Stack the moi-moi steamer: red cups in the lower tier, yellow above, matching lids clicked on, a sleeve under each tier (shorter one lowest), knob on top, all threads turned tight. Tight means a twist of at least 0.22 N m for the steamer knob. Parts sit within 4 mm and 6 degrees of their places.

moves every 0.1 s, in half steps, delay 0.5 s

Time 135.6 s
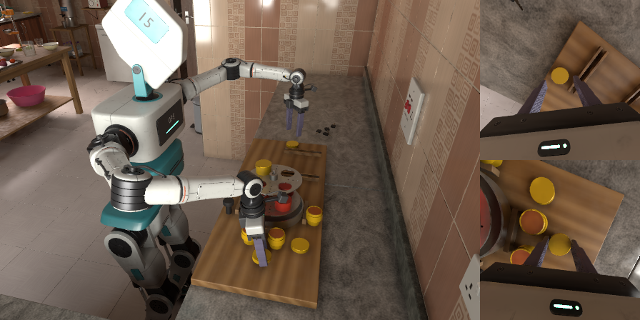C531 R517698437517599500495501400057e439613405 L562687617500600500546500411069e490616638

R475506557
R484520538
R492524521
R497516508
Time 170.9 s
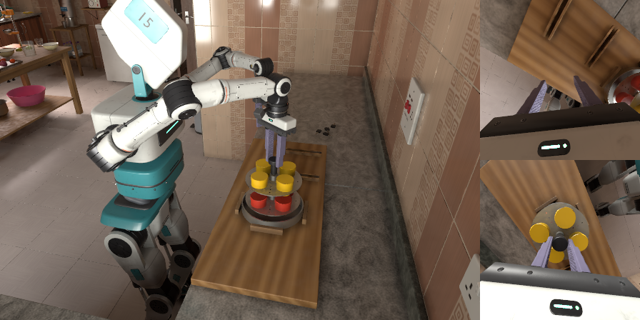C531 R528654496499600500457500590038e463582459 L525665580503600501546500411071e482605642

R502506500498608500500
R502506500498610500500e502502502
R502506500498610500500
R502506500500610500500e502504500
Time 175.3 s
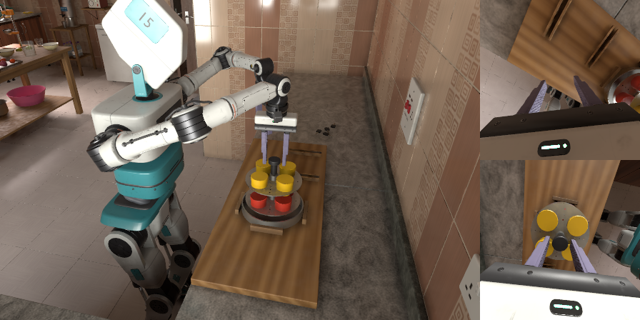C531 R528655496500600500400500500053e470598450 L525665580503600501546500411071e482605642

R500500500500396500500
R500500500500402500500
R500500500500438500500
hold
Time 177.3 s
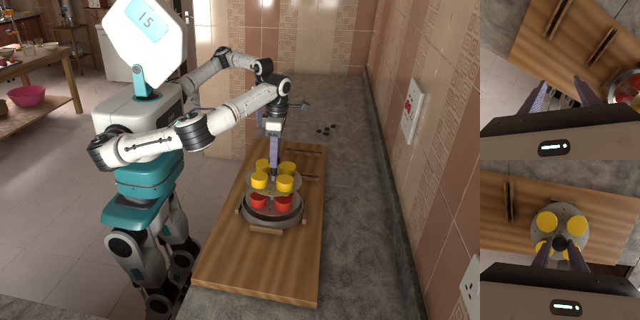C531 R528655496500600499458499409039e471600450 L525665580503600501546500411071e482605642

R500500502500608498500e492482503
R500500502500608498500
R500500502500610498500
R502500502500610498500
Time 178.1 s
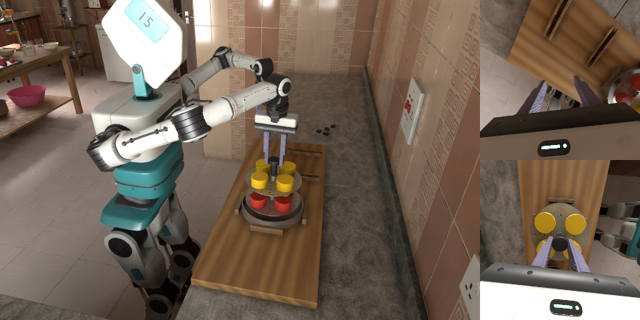C531 R528655496499600499414499551039e469595451 L525665580503600501546500411071e482605642

R502500500498610498500
R502500500498608498500
R502500500498608500500
R502500500498608500500e492480519
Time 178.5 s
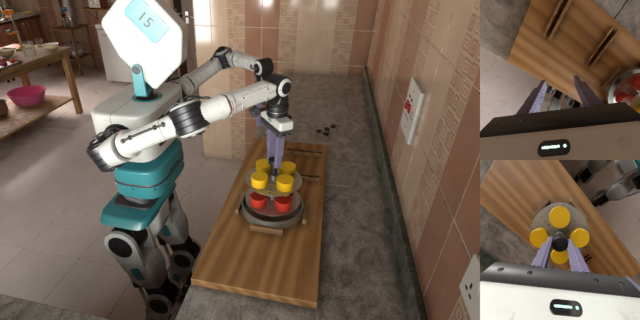C531 R528655496500600500480500598039e467591452 L525665580503600501546500411071e482605642

R502500500498608500500
R502500500498610500500
R502500500498610500500
R502500500500608500500
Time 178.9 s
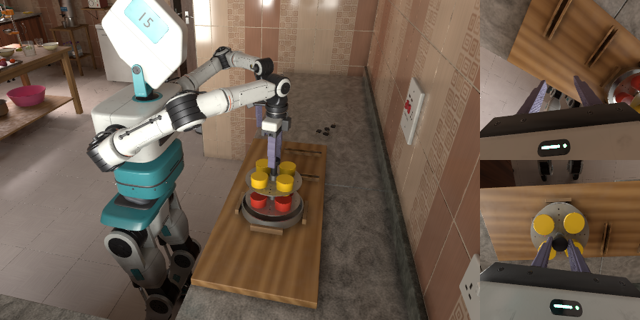C531 R528655496500600500559500581039e466588454 L525665580503600501546500411071e482605642

R500500500500608500500
R500500500500602500500
R500500500500562500500
R500500500500520500500
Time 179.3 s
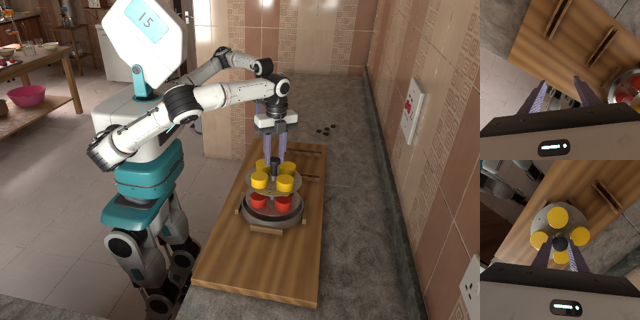C531 R528655496500600500600500510039e464584457 L525665580503600501546500411071e482605642

R500500500500504500500
hold
hold
R500500500500500500515
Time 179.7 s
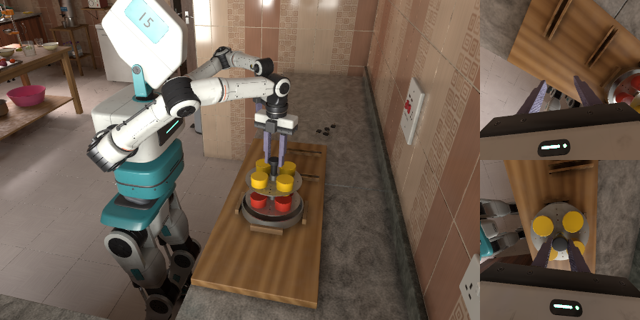C531 R528655496500600500579500438039e462581460 L525665580503600501546500411071e482605642

hold
hold
hold
R500500500500492500500e499496506
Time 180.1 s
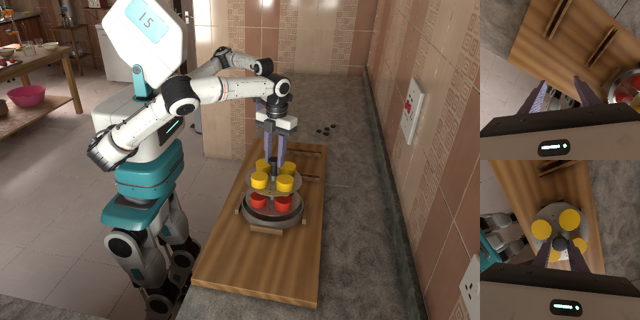C531 R528655496500600500576500435039e462581460 L525665580503600501546500411071e482605642

R500500500500456500500
R500500500500418500500
R500502498500402500500
R500500500498400500500
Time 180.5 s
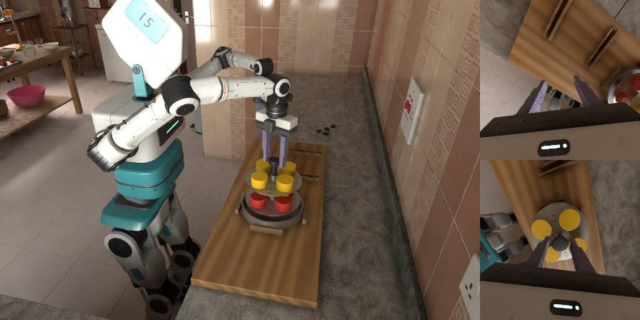C531 R528655496500600500576500435054e462581460 L525665580503600501546500411071e482605642

R500500500498400500500
R500500500500398502500
R500500500500398502500
R500500500500400500500
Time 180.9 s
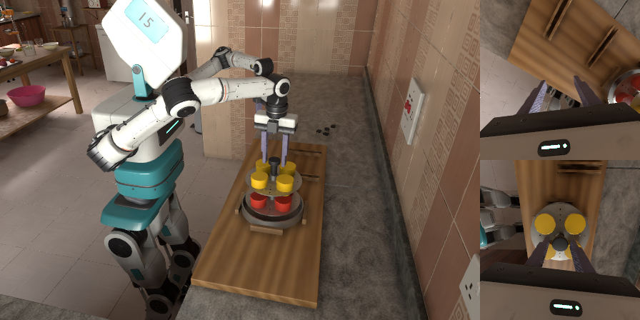C531 R528655496500600500598500482054e463583458 L525665580503600501546500411071e482605642

R500502500500400500500
R500500500500398500500e505510491
R500500500500398500500
R500500500500400500500
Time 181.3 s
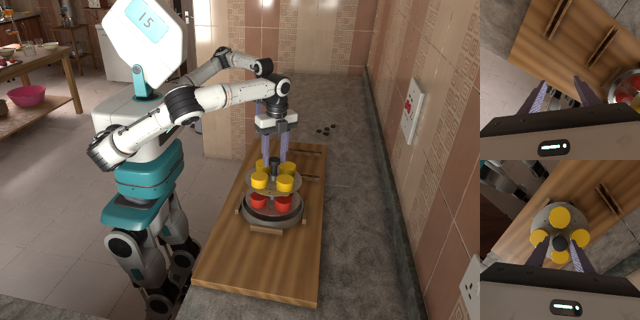C531 R528655496500600499583501556054e466587455 L525665580503600501546500411071e482605642

R500500500500400500500
R500500500500400500500
R500500500500398502500
R500500500500398502500
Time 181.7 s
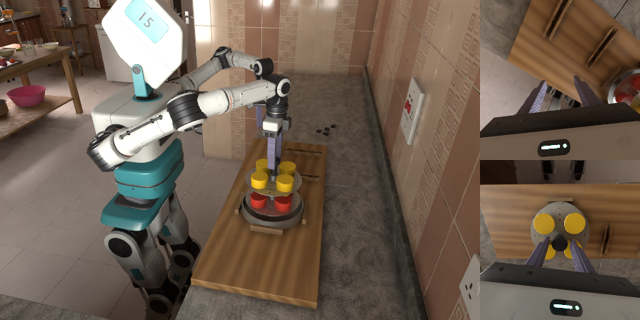C531 R528655496500600499520501598054e467590453 L525665580503600501546500411071e482605642

R500500500500400500500
R500502500500400500500e502508498
R500500500500400500500
R500500500500398500500
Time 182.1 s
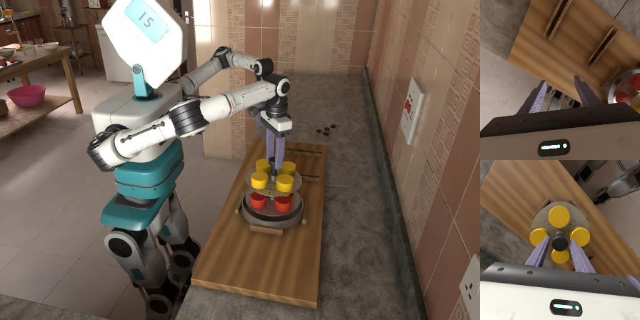C531 R528655496500600499445500584054e469594451 L525665580503600501546500411071e482605642

R500500500500398500500
R500500500500400500500
R500500500498400502500
R500502500498398502500
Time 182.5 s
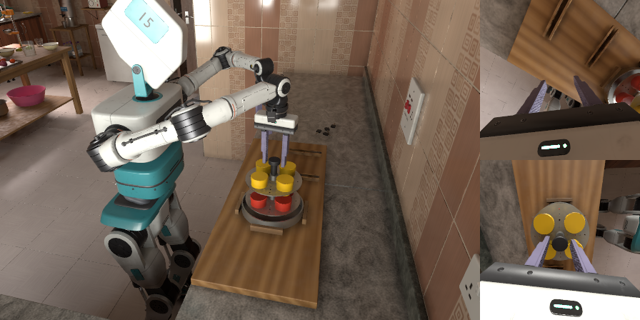C531 R528655496500600500402500522054e469596450 L525665580503600501546500411071e482605642

R500500502500398500500
R500500500500400500500e502504498
R500500500500400500500
R500500500500406500500
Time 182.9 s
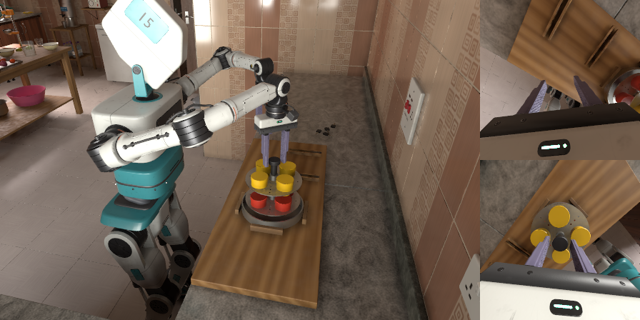C531 R528655496500600499415500447054e471599450 L525665580503600501546500411071e482605642

R500500500500442500500
R500500500500480500500
hold
R500500500498500500460
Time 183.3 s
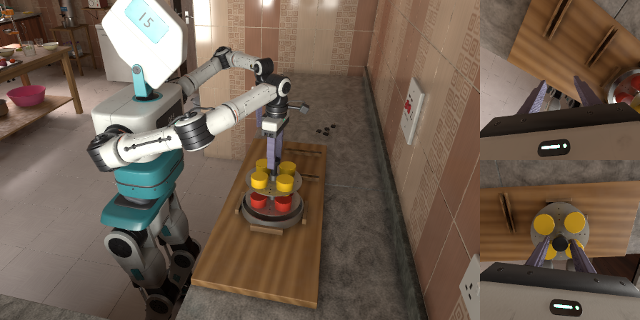C531 R528655496500600500476500403054e471601449 L525665580503600501546500411071e482605642

R500500500500500500460
R500500500500502500460
hold
R500500500500500500460
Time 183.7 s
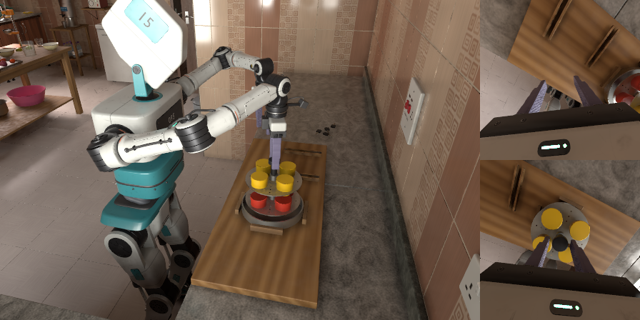C531 R528655496500600500503500400054e472602449 L525665580503600501546500411071e482605642

R500500500500500500490
R500500500500508500490
R500500500500546500490
R500500500500586500500
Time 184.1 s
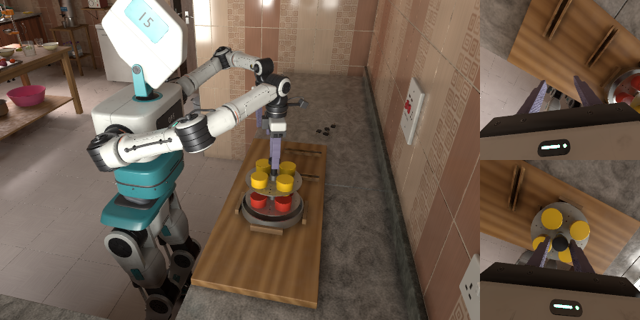C531 R528655496500600499502499400039e472602449 L525665580503600501546500411071e482605642

R500500500500604500500
R500500502500608500500e495484505
R500500502500610498500
R500500502500610498500
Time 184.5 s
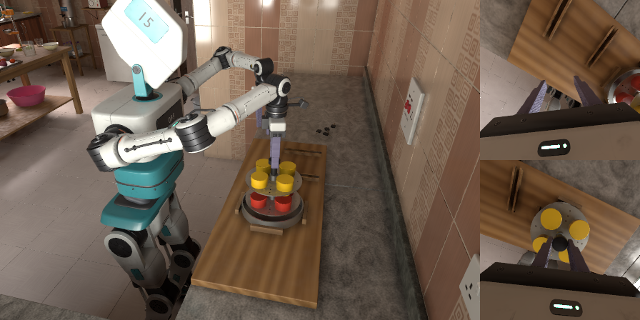C531 R528655496500600499487499401038e472602449 L525665580503600501546500411071e482605642

R500500502500608500500
R500500502500608498500
R500500502500608498500
R500500502500610498500
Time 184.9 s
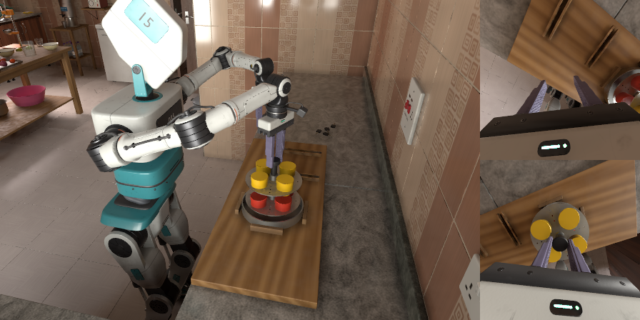C531 R528655496500600499419500442038e471599450 L525665580503600501546500411071e482605642

R500500502500610498500e490480503
R500500502500608498500
R500500502500608496500
R502500502498608496500
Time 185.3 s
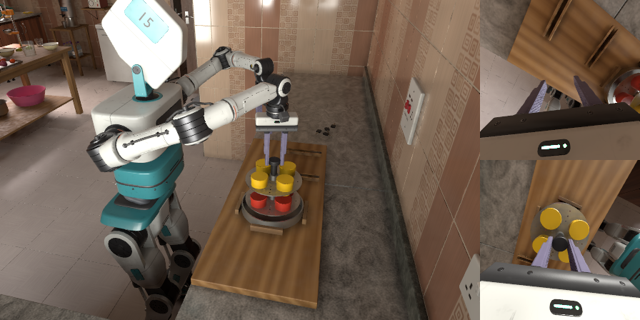C531 R528655496499600499402499521038e470597451 L525665580503600501546500411071e482605642

R502500502498608498500
R502500502498610498500
R502500500498610498500e491478511
R502500500498608498500
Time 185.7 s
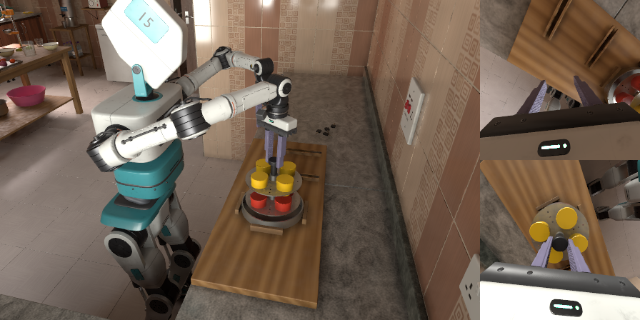C531 R528655496499600500450500587038e468593451 L525665580503600501546500411071e482605642

R502500500498608500500
R502500500498608500500
R502500500498608500500
R500500500498610500500e490480521
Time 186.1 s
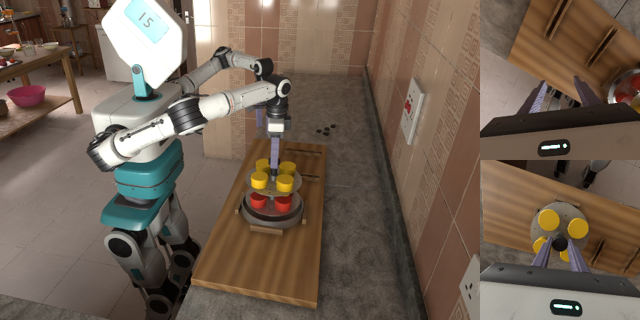C531 R528655496500600501531500595038e467590453 L525665580503600501546500411071e482605642

R500500500498610500500
R500500500498608500500
R500500500500608500500
R500500500500602500500
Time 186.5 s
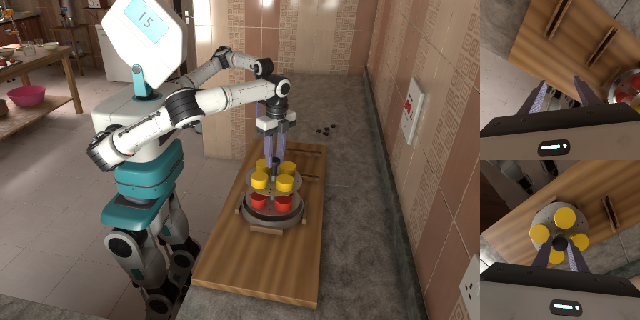C531 R528655496500600500591500542038e465586455 L525665580503600501546500411071e482605642

R500500500500562500500
R500500500500522500500
hold
hold
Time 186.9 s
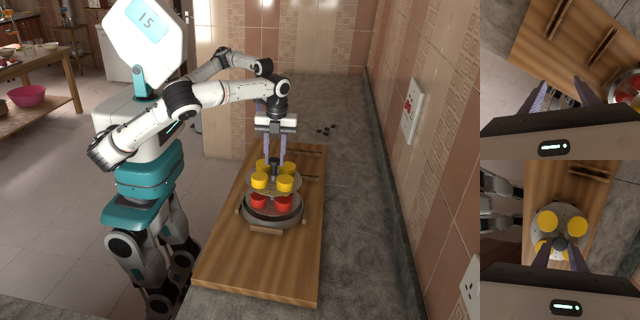C531 R528655496500600500592500461038e463582459 L525665580503600501546500411071e482605642

R500500500500498500515
hold
hold
hold
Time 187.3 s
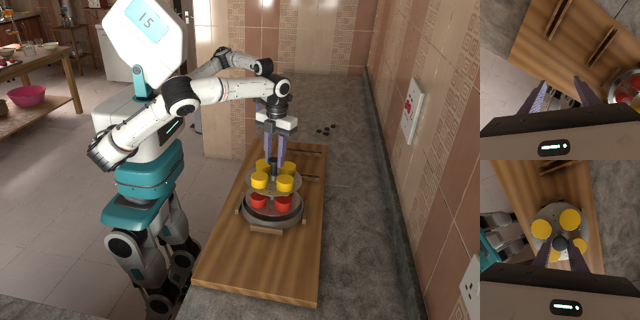C531 R528655496500600500577500436038e463581460 L525665580503600501546500411071e482605642

hold
hold
R500500500500494500500
R500500500500458500500
R500500500500420500500
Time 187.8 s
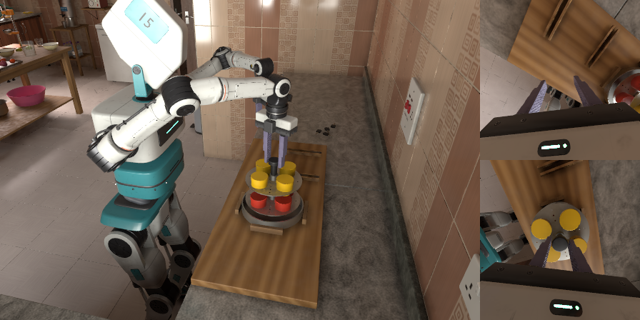C531 R528655496500600500577500437053e463581460 L525665580503600501546500411071e482605642

R500502500500402500500
R502500500500400500500e507512489
R500500500498400500500
R500500500498400500500
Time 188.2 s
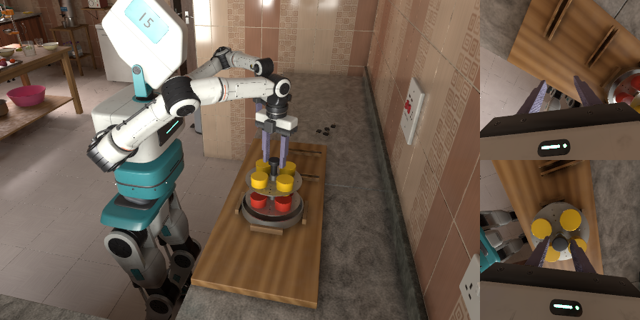C531 R528655496500600500585500448053e463582459 L525665580503600501546500411071e482605642

R500502500500400500500
R502500500500400500500
R500500500500400500500
R500500500500400500500
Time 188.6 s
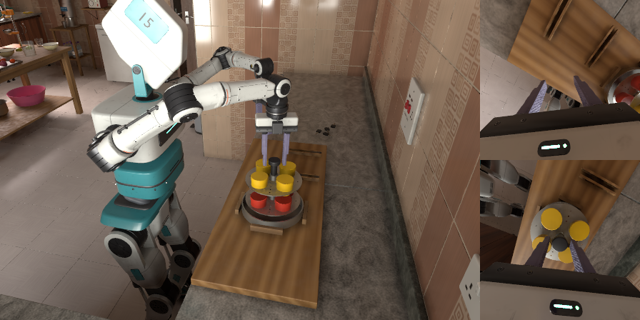C531 R528655496500600499598500521053e465585457 L525665580503600501546500411071e482605642

R500500500500400502500
R500500500500400502500
R500500500500400500500e503508494
R500500500500400500500
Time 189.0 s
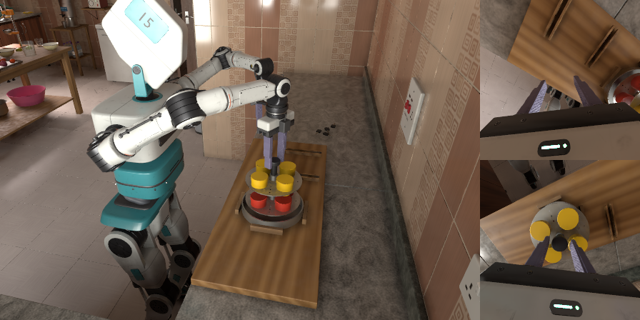C531 R528655496500600499556500583053e466589454 L525665580503600501546500411071e482605642

R500500500500400500500
R500502500500400500500
R500500500500400500500
R500500500500400500500
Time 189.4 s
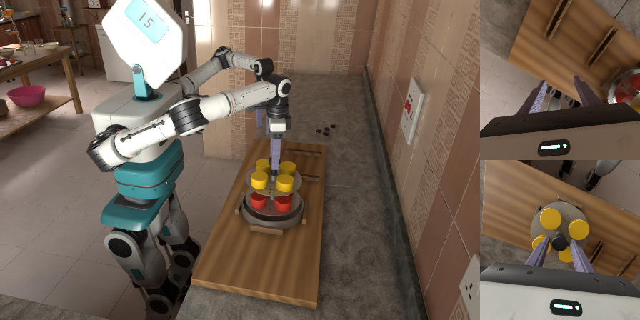C531 R528655496500600499482500598053e468592452 L525665580503600501546500411071e482605642

R500500500500400500500
R500500500500400502500
R500500500498400502500e502508502
R500500500500400500500
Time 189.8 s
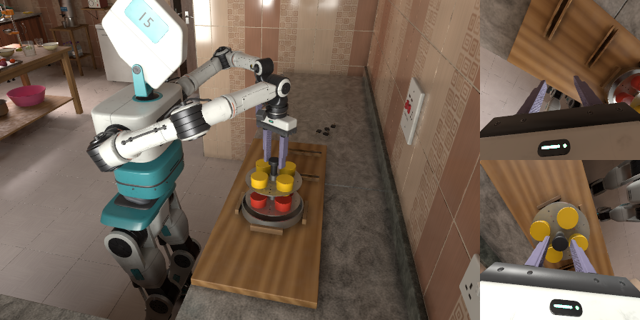C531 R528655496500600499419501558053e469595450 L525665580503600501546500411071e482605642

R500500500500398500500
R500500500500400500500
R500500500500400500500
R500502500498406500500
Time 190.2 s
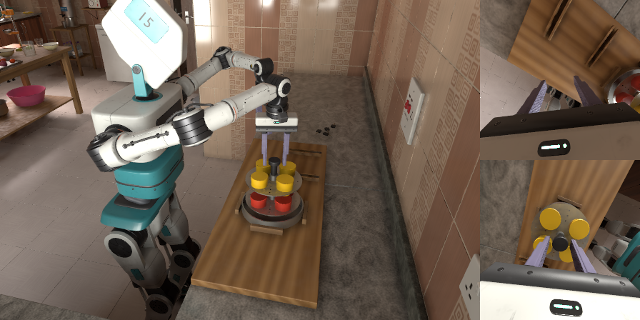C531 R528655496500600500401500485053e470598450 L525665580503600501546500411071e482605642

R500500500498442500500
hold
R500500500500498500500
R500500500500500500460
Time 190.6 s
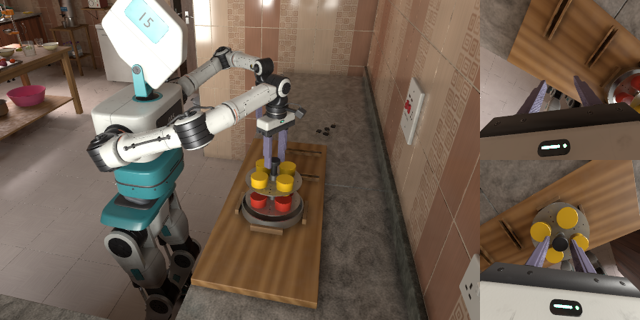C531 R528655496500600500440500420053e471601449 L525665580503600501546500411071e482605642

R500500500500500500460
R500500500500500500460
hold
R500500502500500500461
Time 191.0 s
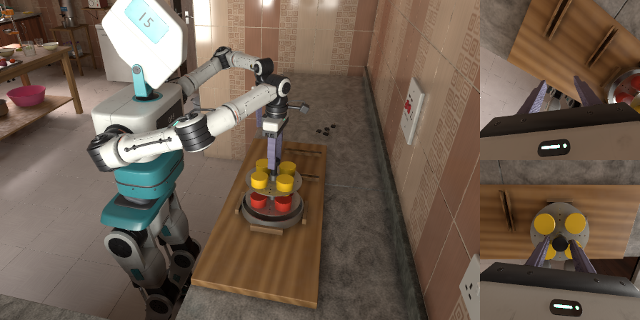C531 R528655496500600499462499407053e472602449 L525665580503600501546500411071e482605642

hold
R500500502500508500500
R500500500500548500500e496490500
R500500500500588500500
R500500502500604500500
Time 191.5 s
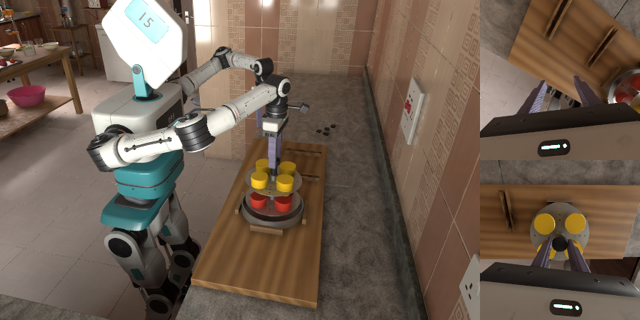C531 R528655496500600499462499407038e472602449 L525665580503600501546500411071e482605642

R500500502500608500500
R500500502500610498500
R500500502500610498500e492484501
R500500502500608498500
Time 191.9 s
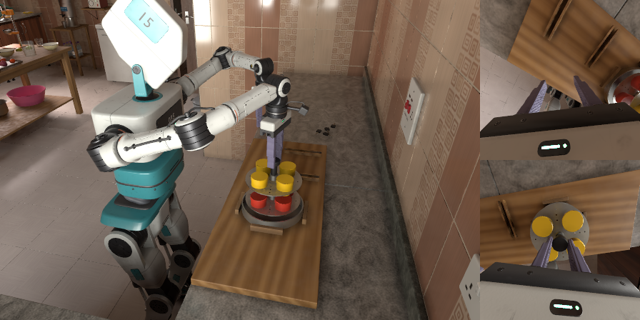C531 R528655496500600499433499426038e471600450 L525665580503600501546500411071e482605642

R500500502500608498500
R500500502500608498500
R502500502500608498500
R502500502500608496500e493480505
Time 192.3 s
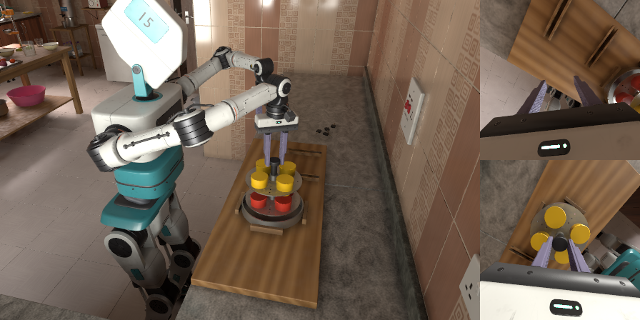C531 R528655496499600499400499500038e470598450 L525665580503600501546500411071e482605642

R502500502498610496500
R502500502498610498500
R502500502498608498500
R502500500498608498500
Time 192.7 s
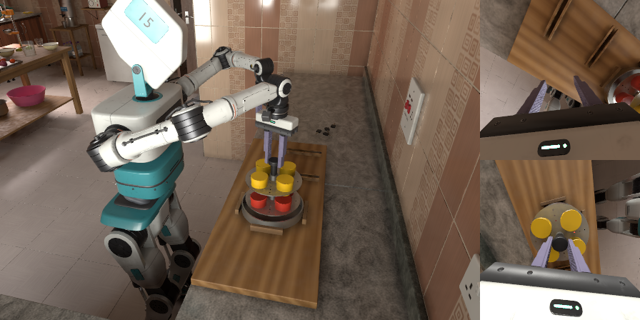C531 R528655496499600500433499574038e469595451 L525665580503600501546500411071e482605642

R502500500498608498500e490476513
R502500500498610498500
R502500500498610500500
R502500500498608500500
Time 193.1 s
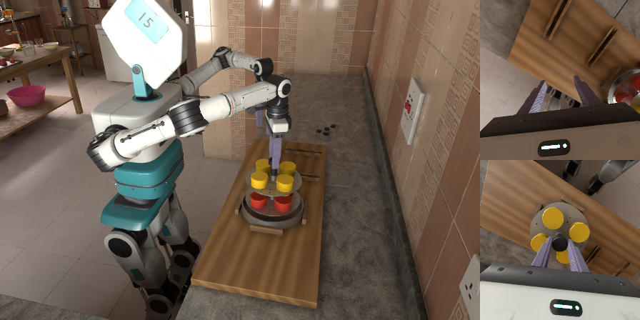C531 R528655496499600501510499600038e468592452 L525665580503600501546500411071e482605642

R502500500498608500500
R502500500498610500500
R502500500498610500500
R500500500500608500500
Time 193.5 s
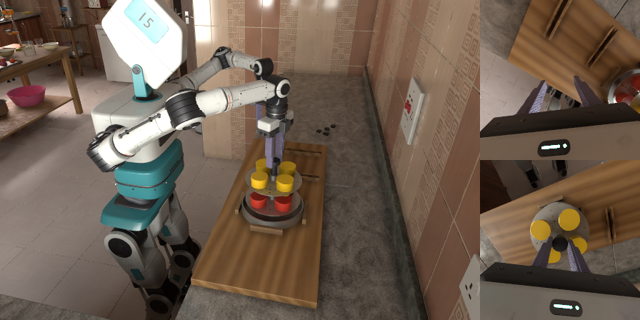C531 R528655496500600500580499560038e466587454 L525665580503600501546500411071e482605642

R500500500500600500500e490480521
R500500500500562500500
R500500500500522500500
hold
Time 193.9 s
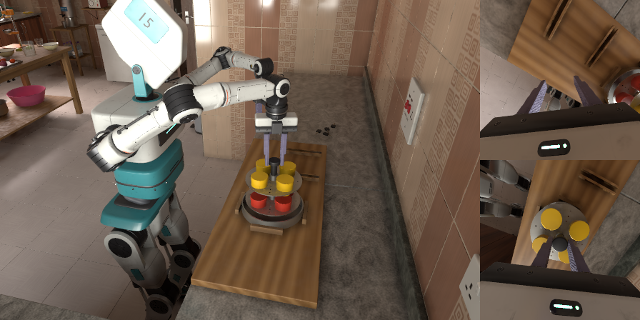C531 R528655496500600500598500480038e464584457 L525665580503600501546500411071e482605642

hold
R500500500500500500515
hold
hold
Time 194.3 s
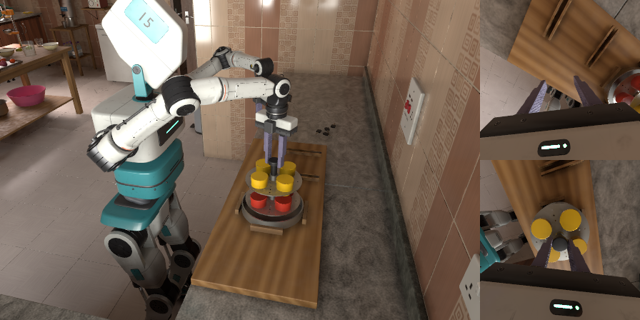C531 R528655496500600500577500437038e463581460 L525665580503600501546500411071e482605642

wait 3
R500500500500492500500
R500500500500454500500
R500502500500416500500
R500502500500398500500
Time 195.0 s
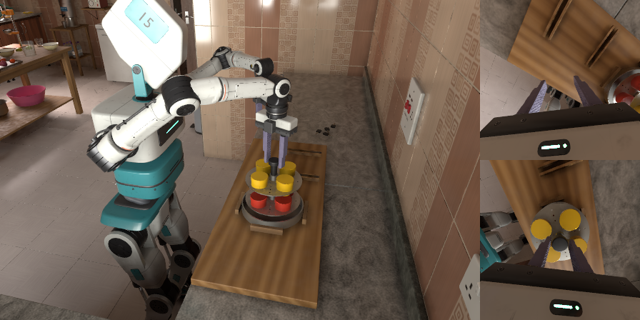C531 R528655496500600500577500437053e463581460 L525665580503600501546500411071e482605642

R500500500500396500500
R500500500498396500500
R500500498498396500500
R500500500500394500500
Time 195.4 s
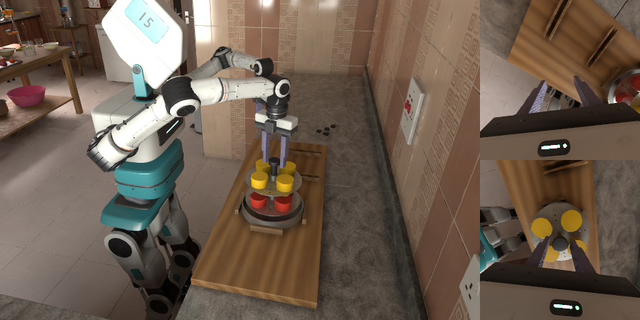C531 R528655497500600500590500457053e463583458 L525665580503600501546500411071e482605642

R500500500500394502500
R500500500500396500500e507512493
R502500500500396500500
R500500500500396500500
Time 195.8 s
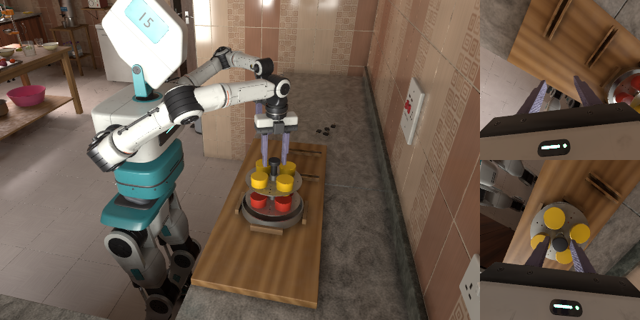C531 R528656496500600499594500535053e466587455 L525665580503600501546500411071e482605642

R500500500500396500500
R500500500500394500500
R500500500500394500500
R500500500500396502500
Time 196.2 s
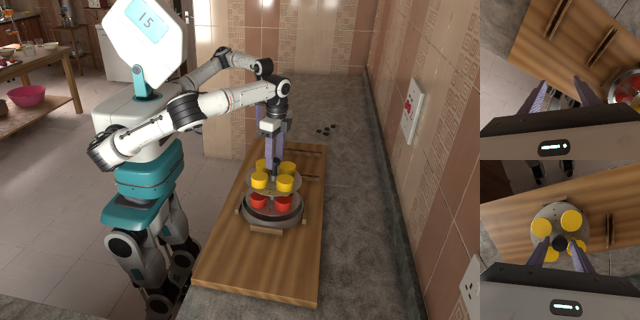C531 R528656496500600499540500592053e467590453 L525665580503600501546500411071e482605642

R500500500500396502500e504510500
R500502500500396500500
R500500500500394500500
R500500500500394500500
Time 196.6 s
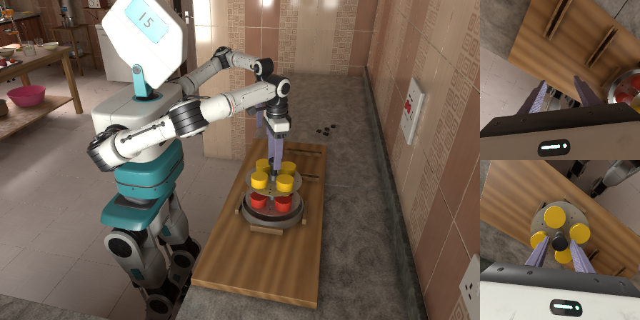C531 R528655496500600500461501592053e469594451 L525665580503600501546500411071e482605642

R500500500500396500500
R500500500500396500500
R500500500498396500500
R500500500498396500500
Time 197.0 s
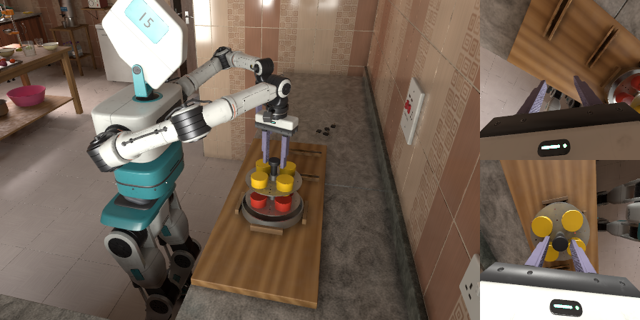C531 R528656496500600500407500536053e470597450 L525665580503600501546500411071e482605642

R500500502500402502500e502504502
R500502500500438502500
R500500500
hold
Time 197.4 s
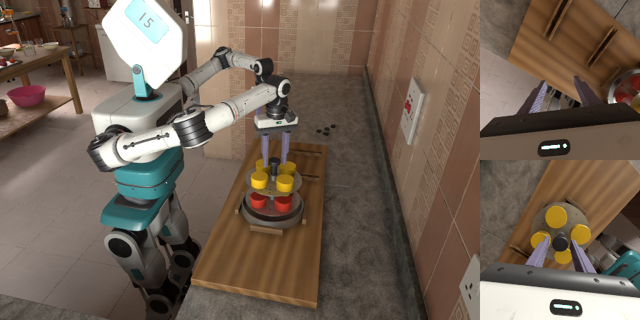C531 R528655496500600500409500458053e471600449 L525665580503600501546500411071e482605642

R500500500500500500460
R500500500500500500460
R500500500500502500460
hold
